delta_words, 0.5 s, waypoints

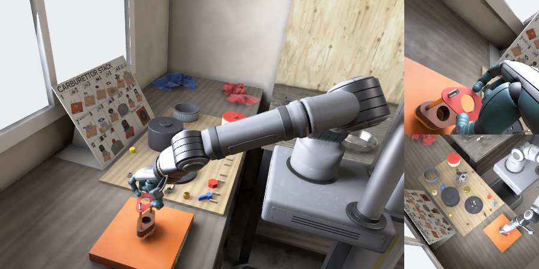R -87 481 512, 0 100 1, -79 -1 62, 24, tips 14 14 91, 14 63 92, 5 38 54. Base. Camera 1430, 4 49 87, 100 -9 0

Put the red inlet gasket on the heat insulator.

R down 32 close 7t500504499i501495499m500500500 B500500500
